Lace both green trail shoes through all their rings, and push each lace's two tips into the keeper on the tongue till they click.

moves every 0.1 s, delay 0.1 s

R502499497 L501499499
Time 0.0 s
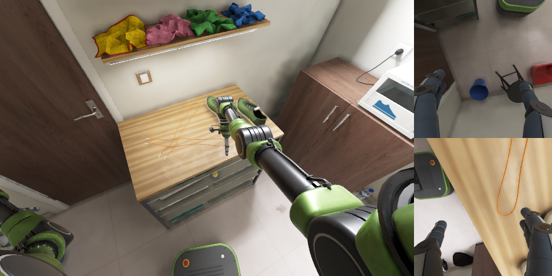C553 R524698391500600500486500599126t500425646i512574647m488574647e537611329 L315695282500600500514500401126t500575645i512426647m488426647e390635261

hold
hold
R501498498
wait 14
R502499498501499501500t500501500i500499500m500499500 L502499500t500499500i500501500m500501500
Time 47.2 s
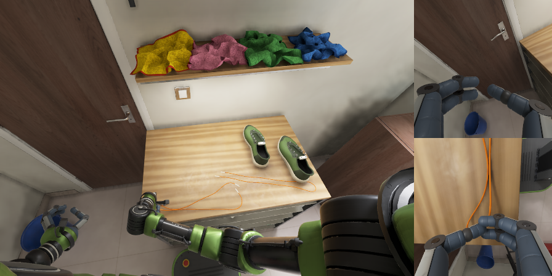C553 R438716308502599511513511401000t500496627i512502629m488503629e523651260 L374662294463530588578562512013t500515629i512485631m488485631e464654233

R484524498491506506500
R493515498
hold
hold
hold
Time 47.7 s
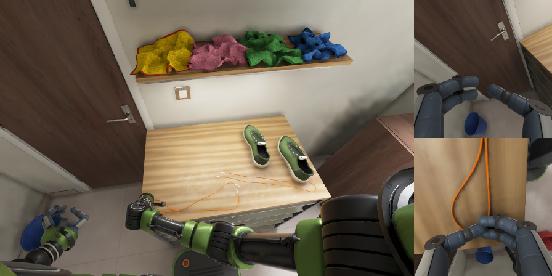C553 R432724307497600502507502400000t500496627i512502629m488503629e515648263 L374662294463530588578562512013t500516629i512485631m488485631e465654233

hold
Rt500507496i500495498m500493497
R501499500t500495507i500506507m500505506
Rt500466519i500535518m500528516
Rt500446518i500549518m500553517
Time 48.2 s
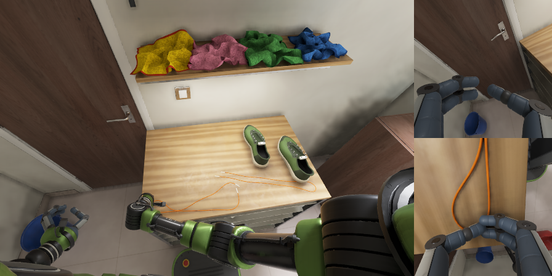C553 R432724307496600502507502400000t500494631i512505633m488505633e515647263 L374662294463530588578562512013t500516629i512485631m488485631e465654233

Rt500448510i500551510m500545510
Rt500455499i500547501m500541501
Rt500478496i500548495m500540496
Rt500495499i500546493m500536494
Rt500503501i500542491m500517496
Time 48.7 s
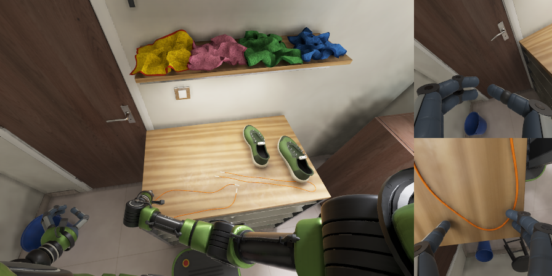C553 R430721308496600500508501400111t500432644i512554645m488566645e514647263 L374663294463530588578562512013t500516629i512485631m488485631e464654233

Rt500505502i500528492m500495502
Ri500496502m500487504 L502499499
Rt500512503i500481508m500486505 L509504504498501498500
R504504499t500522503i500471510m500480506 L516510510495503495500
R504499499t500531503i500470508m500473507 L523516516493504491500
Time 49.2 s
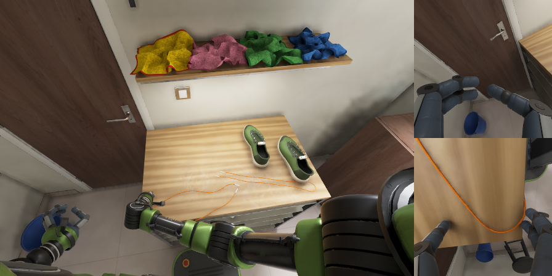C553 R431722307496600502507502400125t500434644i512578643m488573644e515647264 L375663295464532588579561511013t500516629i512485631m488485631e464654233

R504492500t500529501i500471506m500474505 L527519519491505489500
R506485502500501500500t500517500i500480503m500480503 L530521520490505488500
R510476507500503500500t500506499i500484501m500482501 L531522521490505488500
R524468514500507500500t500475499i500507498m500509498 L532522521490505488500
R539462521499511500500 L532521520491506488500
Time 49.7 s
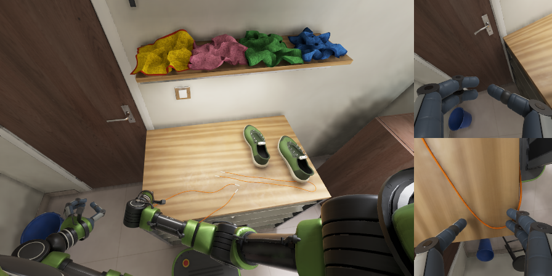C553 R433716308496600502506502400071t500461646i512549649m488548649e517648262 L386672302475547585587549498013t500516629i512485631m488485631e465653228

R553459529499515500500m500512498 L532521519491506488500
R560456533499517500500 L531521519491506488500
R564456536499519499500 L531522520490506487500
R566456537499519499500 L530522520490506487500
R567458538500520499500 L530522520490505487500
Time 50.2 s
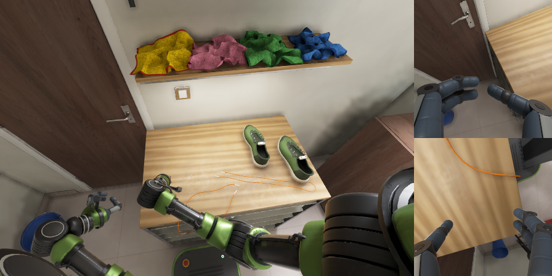C553 R454700320496600501484500401108t500437645i512561647m488562647e529652263 L398681310491561579594532486013t500516629i512485631m488485631e461654225

R567461540500521499500 L530522520491505487500
R568466541500522498500 L531522520491505487500
R569470543499523498500 L531522520491506487500
R570476544499524499500 L531522520491506488500
R570480546499524499500 L530522520492506488500
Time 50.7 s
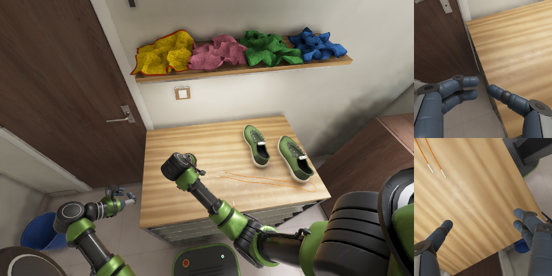C553 R481685337497600501455500410108t500437645i512561647m488562647e536654265 L411691318509571570596512476013t500516629i512485631m488485631e454655226

R569485547500525499500 L528521518492505488500
R569489547500526498500 L525518516493505489500
R569493548500526498500 L517512510
R569496548500526499500 L510506505
R568497548500526499500
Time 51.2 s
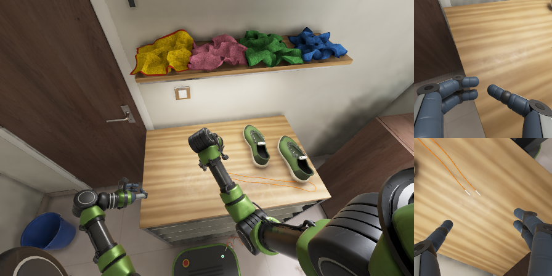C553 R509680356498600500427499432108t500437645i512562647m488562647e539653272 L421698325523575561595496469013t500516629i512485631m488485631e447656230

R568498548500526499500
R568498548500526499500
R568498548500526499500
R567500547500524499500
R565501544500521498500
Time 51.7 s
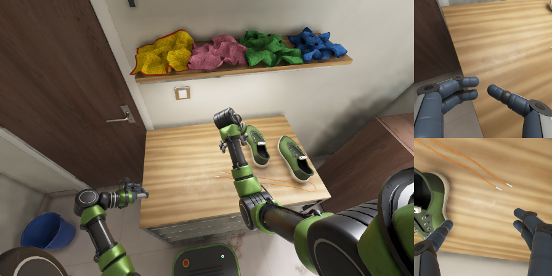C553 R536680376499600500407499462108t500437645i512562647m488562647e542648287 L422699325524575561595495469013t500516629i512485631m488485631e447656230

R563504540500517498500
R560507536501513499500
R557510532501508499500
R554513528
R547513523
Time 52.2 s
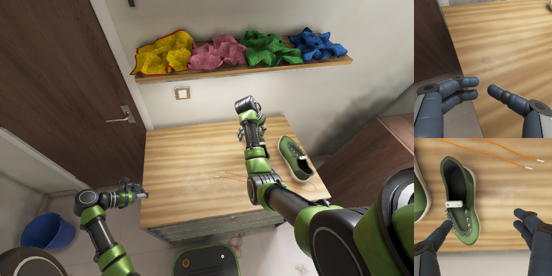C553 R561682391500600500402500482108t500437645i512562647m488562647e548641302 L421699325524575561595495469013t500516629i512485631m488485631e447656230

R538511518
R525506511
R513503505
hold
hold
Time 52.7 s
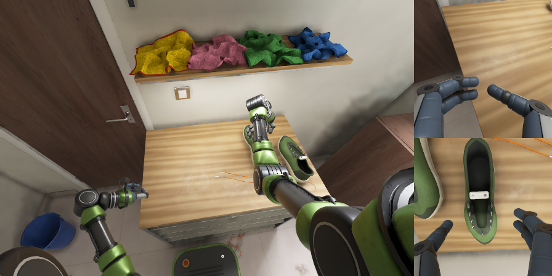C553 R573686397500600500402500482108t500437645i512562647m488562647e553636308 L421699325524575561595495469013t500516629i512485631m488485631e447656230

hold
hold
hold
hold
hold
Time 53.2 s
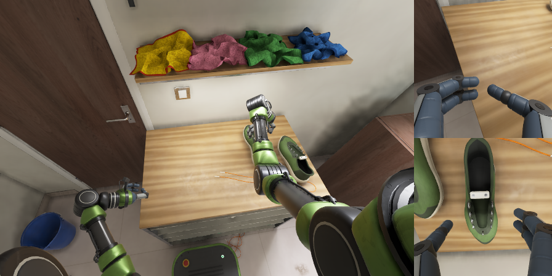C553 R573686398501600500402501482108t500437645i512562647m488562647e553636308 L421699325524575561595495469013t500516629i512485631m488485631e447656230

hold
hold
hold
hold
hold
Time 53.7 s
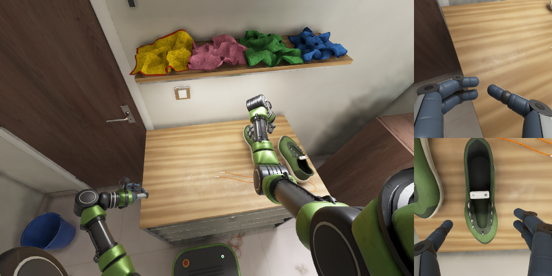C553 R573686398501600500402501482108t500437645i512562647m488562647e553637308 L421699325524575561595495469013t500516629i512485631m488485631e447656230

hold
hold
hold
hold
hold
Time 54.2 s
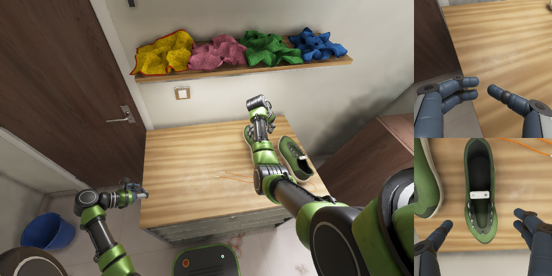C553 R573686398501600500402501482108t500437645i512562647m488562647e553637308 L421699325524575561595495469013t500516629i512485631m488485631e447656230

hold
hold
hold
hold
hold
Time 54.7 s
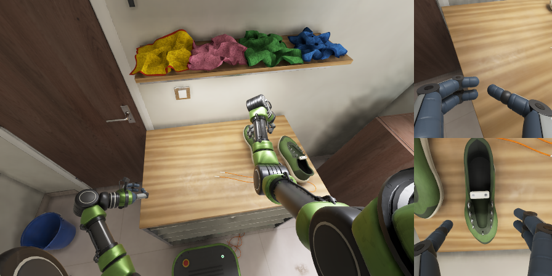C553 R573686398501600500402501482108t500437645i512562647m488562647e553636308 L421699325524575561595495469013t500516629i512485631m488485631e447656230

hold
R501509498500502500500
R503520498500503500500
R505532498500504500500
R506538498500504500500
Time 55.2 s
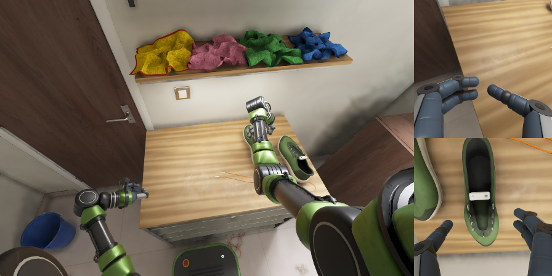C553 R574690398501600500401501484108t500437645i512562647m488562647e554636308 L421699325524575561595495469013t500516629i512485631m488485631e447656230

R505539498
R503536498
R501532498
R501527499
R500518499
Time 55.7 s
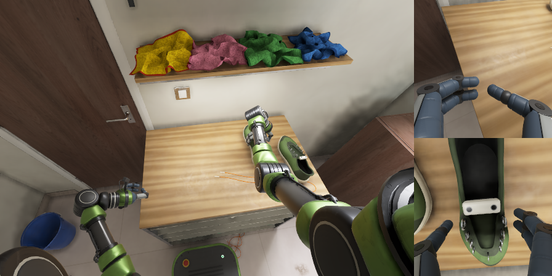C553 R575705397501600500401501487108t500437645i512562647m488562647e554635309 L421699325524575561595495469013t500516629i512485631m488485631e447656230

R500509499
hold
hold
hold
Rt500505500i500495500m500495500
hold
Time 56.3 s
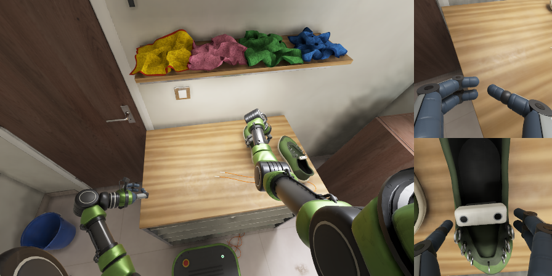C553 R575709397501600500401501487108t500437645i512561647m488562647e554635310 L421699325524575561595495469013t500516629i512485631m488485631e447656230

Rt500505500i500495500m500495500
Rt500505500i500495500m500495500
Rt500505500i500495500m500495500
Rt500505500i500495500m500495500
Rt500505500i500495500m500495500
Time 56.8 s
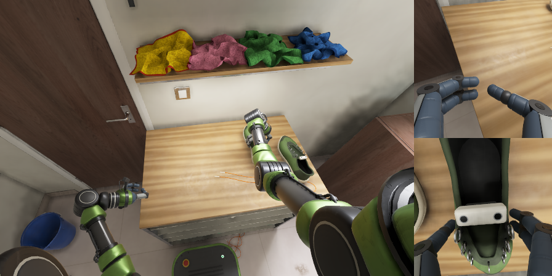C553 R575709397501600500401501487091t500445645i512553646m488554646e554635310 L421699325524575561595495469013t500516629i512485631m488485631e447656230

Rt500505500i500495500m500495500
Rt500500501i500495500m500495500
Rt500499500i500495500m500499500
Rt500509500i500495500m500494500
Rt500524498i500486500m500484500
Rt500536494i500476498m500474498
R500499499t500538493i500472497m500471497
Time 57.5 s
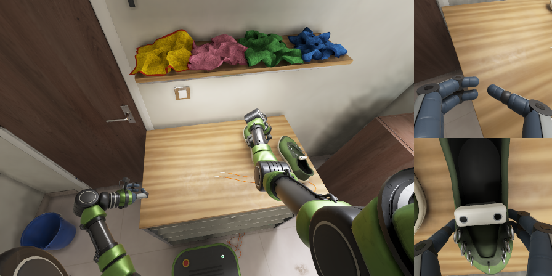C553 R575709397501600500401501487083t500449645i512548646m488550646e554635310 L421699325524575561595495469013t500516629i512485631m488485631e447656230

Rt500538493i500470496m500469496
hold
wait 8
R500493499501501500500
R500482498502501501500
R500469498504500501500
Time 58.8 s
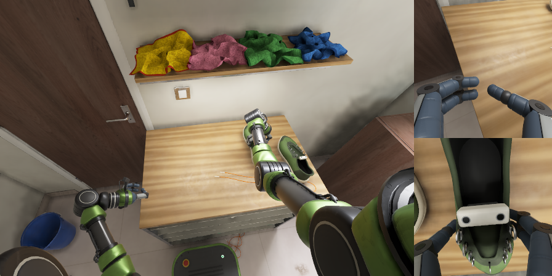C553 R575708397500600500401500488081t500451645i512548646m488550646e554635310 L421699325524575561595495469013t500516629i512485631m488485631e447656230

R500459498505500501500
R494454496506505502500
R485453494507513503500
R474460492508523504500
R465470490510531506500
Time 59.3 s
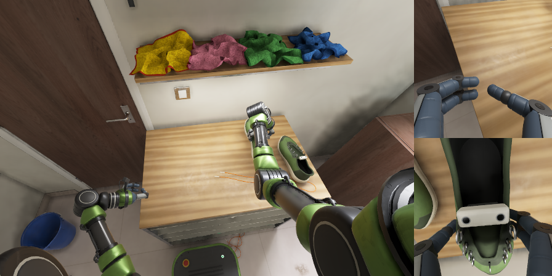C553 R572692397498600508400499496081t500451645i512548646m488550646e554639305 L421699325524575561595495469013t500516629i512485631m488485631e447656230

R458481488512538509500
R454489486514542512500
R453494485516543515500
R454497484519542518500
R454499484520540521500
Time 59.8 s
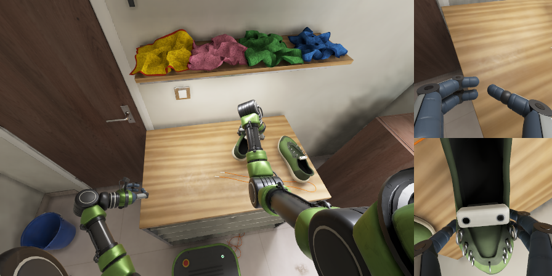C553 R555686393494595530413480546081t500451645i512548646m488550646e549642299 L421699325524575561595495469013t500516629i512485631m488485631e447656229

R453500484520540523500
R452500484517540525500
R450499485512541527500
R448499485506541529500
R446499485500541529500
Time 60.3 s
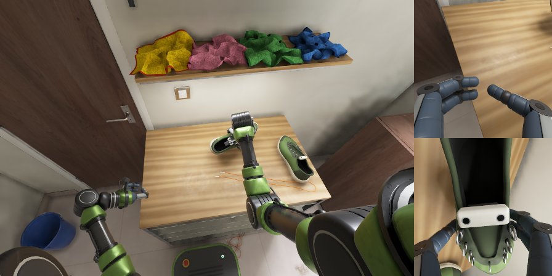C553 R535687388490582557462444574081t500450645i512548646m488550646e547649286 L421699325524575561595495469013t500516629i512485631m488485631e447656230

R446499485494541528500
R446498487488541526500
R448497488482541523500
R450497489477540519500
R452497490473540515500
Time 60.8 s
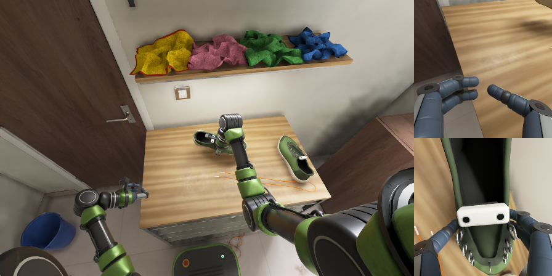C553 R514687383493585551529452583081t500451645i512548646m488550646e544649286 L421699325524575561595495469013t500516629i512485631m488485631e447656230

R453497491471540511500
R453497490472541509500
R452497489475542508500
R452499488480544507500
R452503488485544505500
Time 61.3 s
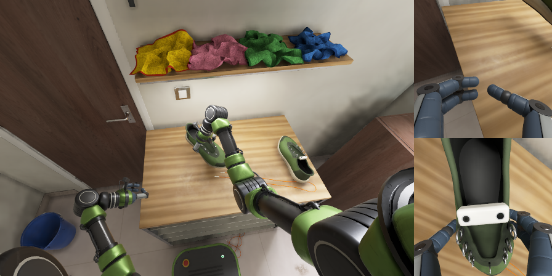C553 R495687378500598518577489562081t500451645i512548646m488550646e537642297 L422699325524575561595495469013t500516629i512485631m488485631e447656229

R456511488489541504500
R462523489492535503500
R473533492494526502500
R485540495496515501500
R495539498497507501500
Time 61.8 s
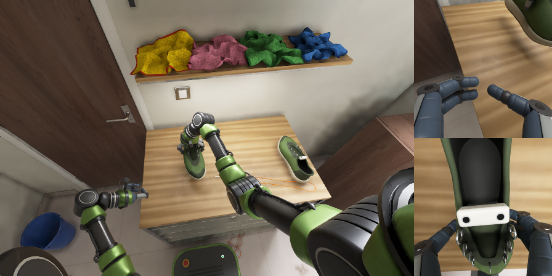C553 R479695375501600503598499518081t500451645i512548646m488550646e532641297 L422699325524575561595495469013t500516629i512485631m488485631e447656230

R500534499
R502526499499500501500
R502519499
R501512499
R501506499500500500500
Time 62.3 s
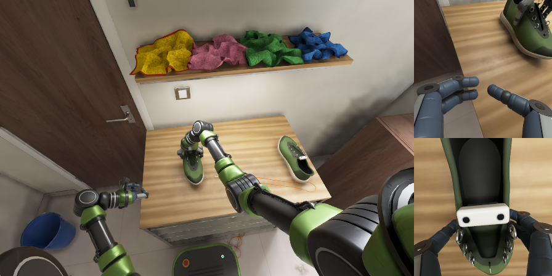C553 R478708374500600501599500515081t500451645i512548646m488550646e531640298 L422699325524575561595495469013t500516629i512485631m488485631e447656230

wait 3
R501501499t500529496i500477498m500476498
Rt500510500i500492500m500492500
Rt500499500i500501500m500501500
Rt500498500i500502500m500502500
Rt500497500i500503500m500503500
Rt500497500i500504500m500504500
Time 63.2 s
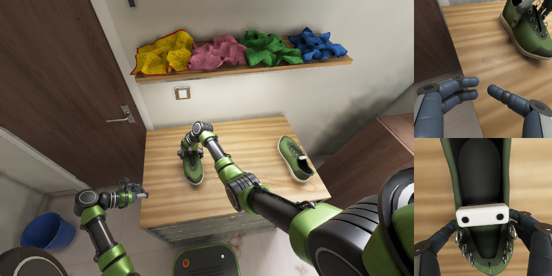C553 R478709375500600501599500515086t500448645i512550646m488552646e530640299 L422699325524575561595495469013t500516629i512485631m488485631e447656230

Rt500488500i500511500m500511500
Ri500511500m500509500
Rt500493500
Ri500503500
Rt500500501
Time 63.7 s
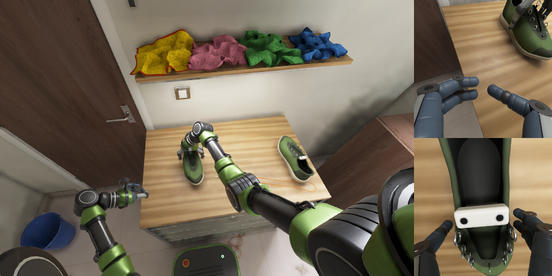C553 R478709375500600500599500515108t500436645i512562646m488562646e530640299 L422699325524575561595495469013t500516629i512485631m488485631e447656230

R501499499
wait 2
R501498499
R501491499
R501483499
R501475499
R501470499
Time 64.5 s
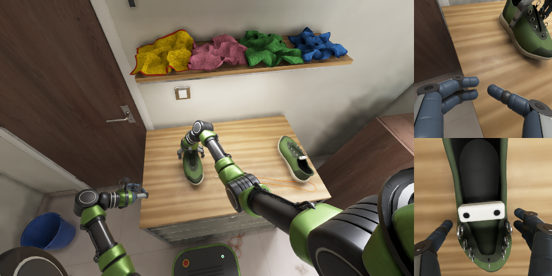C553 R478706375500600500599500515109t500436646i512562647m488562646e531640299 L422699325524575561595495469013t500516629i512485631m488485631e447656230

R500464499
R500460499
R500461499
R501467499
R501478499
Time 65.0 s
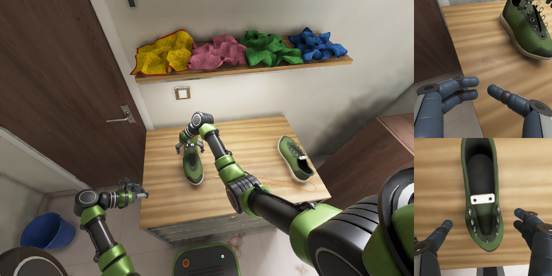C553 R478692375500600501599500515109t500436646i512562647m488562646e531640298 L422699325524575561595495469013t500516629i512485631m488485631e447656230

R501488499
hold
hold
hold
hold
R511499501t500508500i500491500m500490500 L511502502501500496500
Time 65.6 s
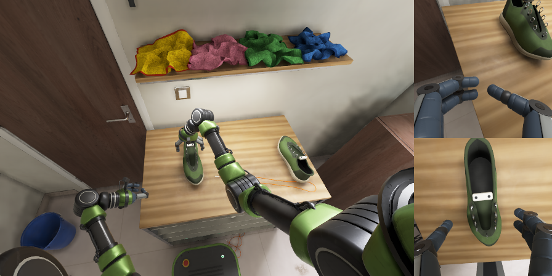C553 R478688375500600500599500515109t500436646i512562647m488562646e531640298 L422699325524575561595495469013t500516629i512485631m488485631e447656230

R522498502500499500500t500511500i500488500m500487500 L524506506503499491500
R533498504t500511500i500488500m500487500 L543512513505499485500
R538498505500498500500t500511500i500488499m500487497 L558516518507498479500
R541498505t500511497i500488494m500487492 L568518520508498476500
R541498505500498500500t500511492i500487489m500486486 L570519520508498474500
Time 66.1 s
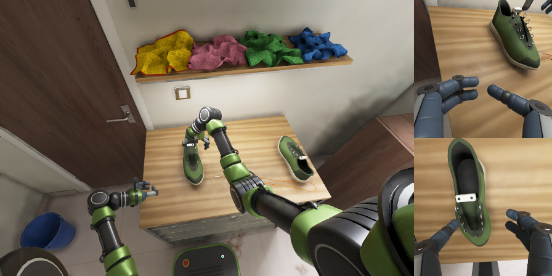C553 R488687376500600501599500516077t500451646i512546646m488544645e534641298 L436702330535567565593481469013t500516629i512485631m488485631e448656228

R541500503t500513486i500487486m500488488 L561517517506499477500
R540502500500498500500t500512487i500489490m500489492 L547513513505499482500
R539506495500498499500t500511491i500490494m500490497 L529508508
R538510490500497499500t500511496i500491498m500490499 L514504503502500494500
R534513484t500509499i500487500m500488500
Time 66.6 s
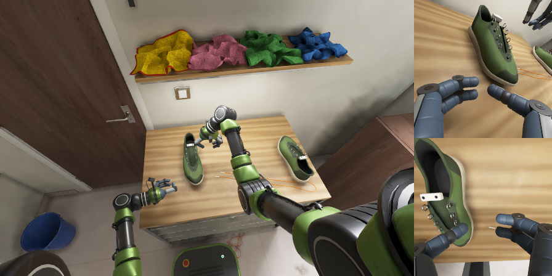C553 R504689377500600500598500519039t500470630i512527631m488525631e541643296 L456708336550551570586460469013t500516629i512485631m488485631e446656228

R530517479500497500500t500512500i500489500m500495500
R525520475500497500500t500505500i500495500m500495500
R522522472499497500500t500505500i500496500m500497500
R519522471500497500500t500502499i500498499m500498499
R517523471t500506497i500495498m500496498
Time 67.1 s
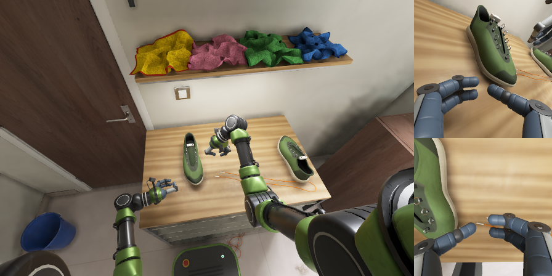C553 R515696368500600500597500523017t500481630i512516631m488516631e546648288 L456708336551550570585458468013t500516629i512485631m488485631e445656229

R516523471500497500500t500502499i500499499m500499499
R517523470t500504498i500497499m500497499
R517523470500497499500t500499501i500500501m500500501
R516524470t500499502i500501501
R515522472500497500500i500502501m500501501
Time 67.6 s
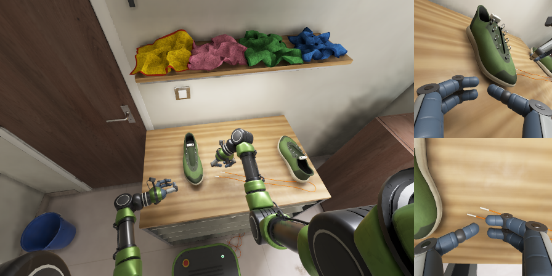C553 R521706356500600501596500526011t500485628i512513630m488514630e549652276 L456708336551550570585458468013t500516629i512485631m488485631e445656229

R514520475
R510513482
R505507490
hold
hold
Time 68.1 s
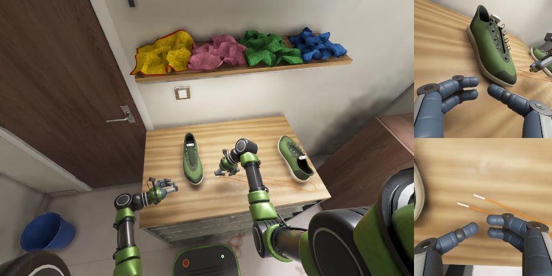C553 R526712349500600500596500528013t500484630i512514630m488514630e550654268 L456708336551550570585458468013t500516629i512485631m488485631e445656229

hold
hold
R497507499500499500500t500502499i500499500m500499500 L501499499
R493516499500498500500t500505497i500496499m500497499
R489523500500497500500t500502499i500499500m500499500
R488526500500497500500t500505497i500496498m500496498
